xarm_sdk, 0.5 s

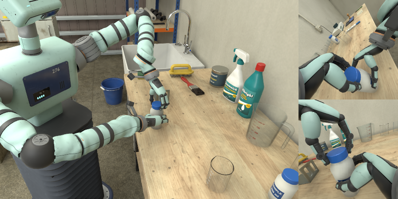R 451 244 54, -38 80 -46, 90 44 0, 50, tips 14 9 104, 18 71 105, 5 72 105. L 456 244 114, 0 1 -100, -98 20 0, 39, tips 15 -8 105, 18 -60 105, 3 -60 105. Camera 817 -381 620, -45 70 -55, 83 56 2
right.set_servo_cartesian([450.8, 243.8, 53.6, 179.6, -62.4, 116.2])
right.set_gripper_position(530)
right.move_thumb(13.9, 9.0, 104.4)
right.move_index(18.4, 71.2, 105.2)
right.move_middle(4.5, 72.4, 105.1)
left.set_servo_cartesian([456.1, 243.9, 113.9, 179.8, 0.5, -101.4])
left.set_gripper_position(413)
left.move_thumb(14.9, -7.8, 104.5)
left.move_index(17.5, -59.6, 105.1)
left.move_middle(2.6, -59.6, 105.3)

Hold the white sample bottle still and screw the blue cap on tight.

right.set_servo_cartesian([450.1, 243.6, 51.0, 179.9, -62.3, 116.0])
right.set_gripper_position(376)
right.move_thumb(13.3, 40.0, 97.4)
right.move_index(17.0, 50.8, 102.2)
right.move_middle(4.6, 59.4, 103.1)
left.set_servo_cartesian([457.2, 244.4, 113.3, 179.9, 0.3, -112.6])
left.set_gripper_position(261)
left.move_thumb(13.8, -40.2, 97.5)
left.move_index(16.8, -40.4, 99.2)
left.move_middle(3.5, -48.8, 102.0)
